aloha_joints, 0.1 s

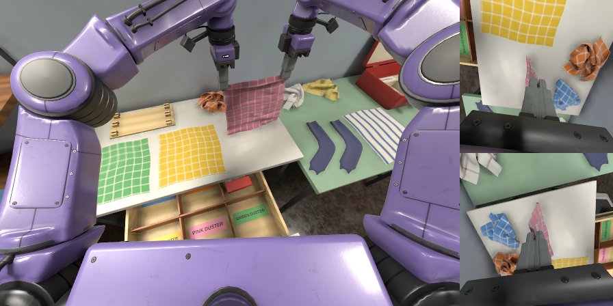R joints 133 12 33 53 3 -107 -52, 621 -208 348, 0 0 -100, -97 -22 0, 2. L joints 118 3 76 53 -19 -121 13, 568 6 348, 0 0 -100, 97 22 0, 2. Torso joints 691. Base. Camera 119 -2 650, 53 -2 -85, -3 -100 0
[2.064, 0.061, 1.328, 0.926, -0.328, -2.110, 0.218, 0.02, 2.321, 0.214, 0.570, 0.926, 0.057, -1.873, -0.901, 0.03, 0.691, 0.000, 0.000, 0.000]

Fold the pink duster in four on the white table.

[2.076, -0.024, 1.312, 0.733, -0.254, -2.209, 0.219, 0.04, 2.214, 0.127, 0.597, 0.637, 0.156, -2.065, -0.900, 0.04, 0.691, 0.000, 0.000, 0.000]
